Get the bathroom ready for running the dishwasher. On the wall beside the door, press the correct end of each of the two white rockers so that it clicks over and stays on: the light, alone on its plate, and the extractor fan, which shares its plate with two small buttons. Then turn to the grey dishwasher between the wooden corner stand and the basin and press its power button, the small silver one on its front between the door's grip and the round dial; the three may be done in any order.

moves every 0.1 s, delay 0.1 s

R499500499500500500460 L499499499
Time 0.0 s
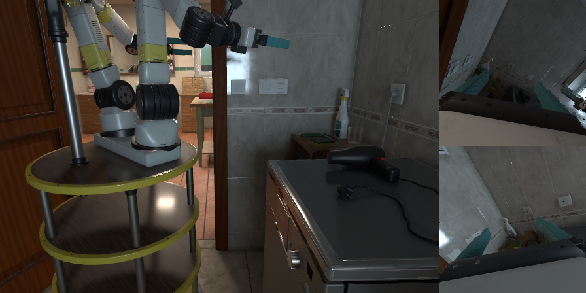C517 R541478467582507557555522419110e444426489 L465472584599507488491468406110e368428520

R501501504500498500460
R503503511500495501460
R507507521499491503500
R511511531498487504500
R512513539498484504460
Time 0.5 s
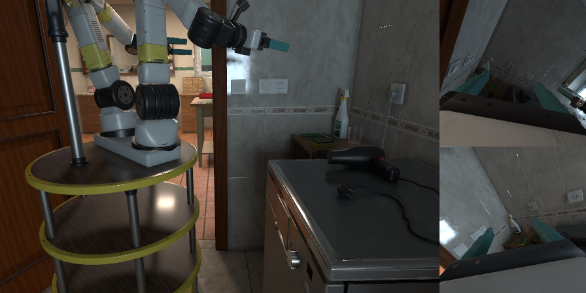C517 R544481477573511567564523427072e446425484 L465472584599507488491468406110e368428519

R512514544498483504460
R510514547498482504460e517499480 L499500499
R509515549497482504467
R508515550497482504500
R506514552497483504500
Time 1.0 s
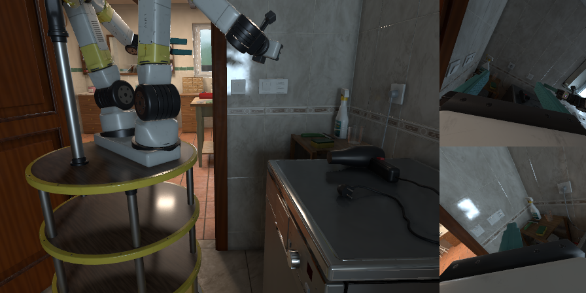C517 R551489503545519587583526451000e455425472 L465472584599507488491468406110e368428519

R504515552496485503500
R502515552495486502500
R500514552495486501500
R498513552496488501500
R496513552496490500500
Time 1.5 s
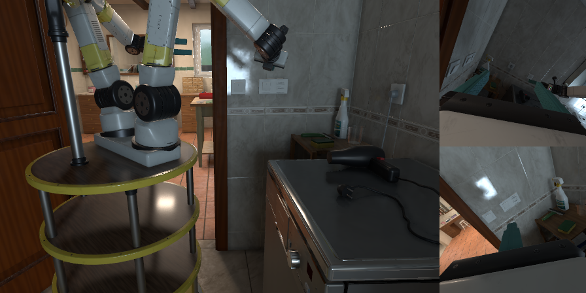C517 R552498533518528594593527474000e468428462 L465472584599507488491468406110e368428519

R495512552495490499500
R493512552495492499500
R491512552495493498500e527510495
R489511551495494497500e526510497
R488511550495496496500
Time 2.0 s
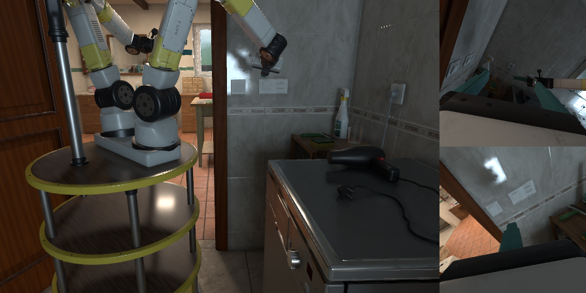C517 R549505562504536593597523487000e484433458 L465472584599507488491468406110e368428519

R486511551495497496500
R485510550495497495500
R483509549495498495500
R481509549495500494500
R481509549495501493500
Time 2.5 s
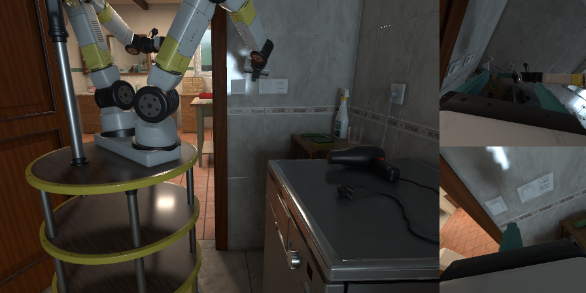C517 R540511591503544590599513491000e495438466 L465472584599507488491468406110e368428519

R480508549495500494500
R481508547496500494500
R482508545496501494500
R485506537496501494500
R488504526497501496500
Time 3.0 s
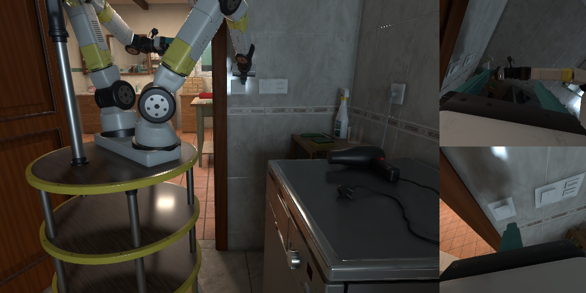C517 R530515616508551586600501490000e501441483 L465472584599507488491468406110e368428519

R494502513499501498500
R498500504
hold
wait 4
R499499498
hold
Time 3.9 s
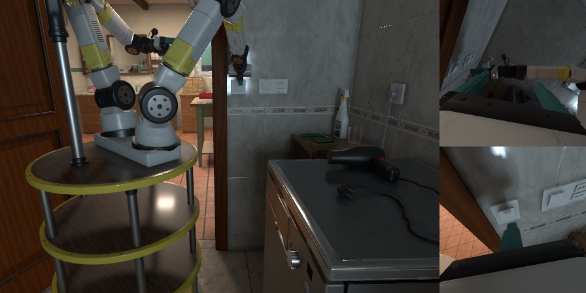C517 R529516620509552585599499490000e501442486 L465472584599507488491468406110e368428519

hold
R499500500
R498502506
R498504514
R497507523
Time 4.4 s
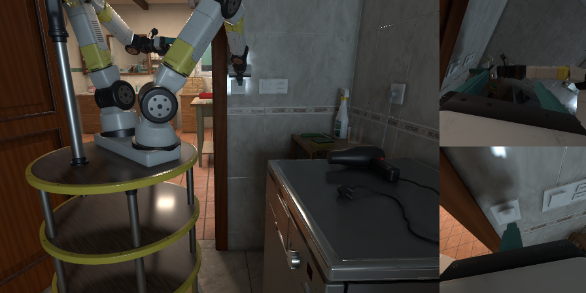C517 R529517622509552585599499490000e501442487 L465472584599507488491468406110e368428519

R497508527
R497507522
R498503515
R499500511
R499499508
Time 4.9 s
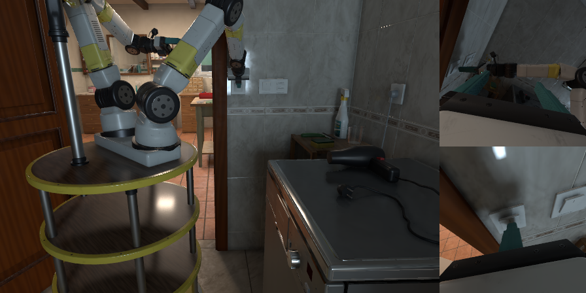C517 R528520634509552585599499490000e503446499 L465472584599507488491468406110e368428519

R500499504
hold
hold
hold
R500499491
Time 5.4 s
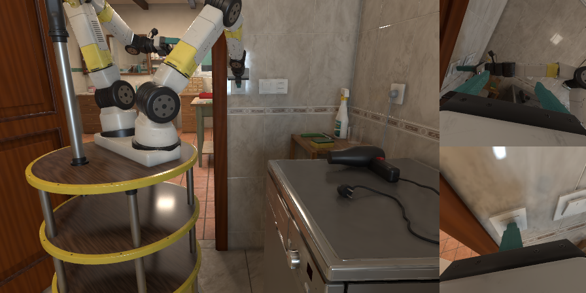C517 R528520636509552585599499490000e502446501 L465472584599507488491468406110e368428519

R502499483
R511499475500502500500
R522499472500504501500
R535500479500505502500
R544500489500507502500
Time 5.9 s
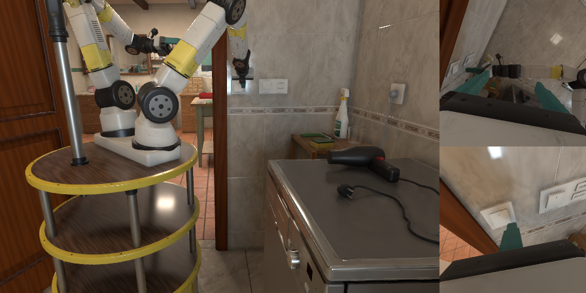C517 R538520624513552585599501484000e505446492 L465472584599507488491468406110e368428519

R548499496500508502500
R549498498500508502500
R547498501500508502500
R543498505500508502500
R528499514500505501500
